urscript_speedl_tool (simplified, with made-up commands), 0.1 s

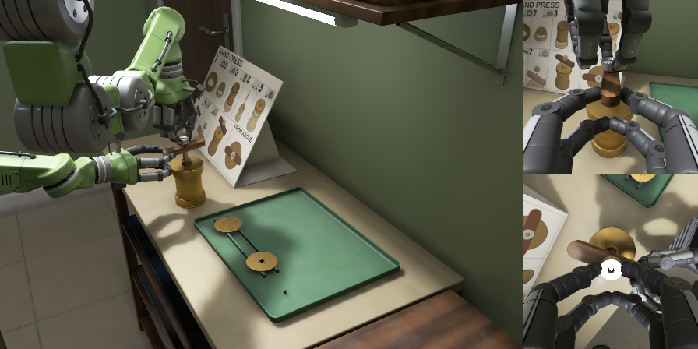R -218 506 1156, 1 100 0, -48 1 -88, 18, tips 19 -16 146, 18 18 146, -18 6 142, -18 -5 142. L -243 552 1114, 77 20 61, 62 0 -78, 16, tips 18 15 146, 18 -16 146, -18 -6 142, -18 5 142. Base. Camera 683, -2 47 88, 100 3 0

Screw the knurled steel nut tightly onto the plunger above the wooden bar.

right: speedl(in_tool([0.003, -0.040, 0.001, 0.03, -0.03, 2.04]), a=5)
right: rq_move(248)
right: set_thumb([0.000, 0.000, 0.000])
right: set_index([0.000, 0.000, 0.000])
right: set_middle([0.000, 0.010, 0.005])
right: set_ring([0.000, 0.000, 0.000])
left: speedl(in_tool([0.000, 0.000, 0.000, 0.00, 0.00, 0.00]), a=5)
left: rq_move(254)
left: set_thumb([0.000, 0.000, 0.000])
left: set_index([0.000, 0.000, 0.000])
left: set_middle([0.000, 0.000, 0.000])
left: set_ring([0.000, 0.000, 0.000])
set_base([0.000, 0.000, 0.00])
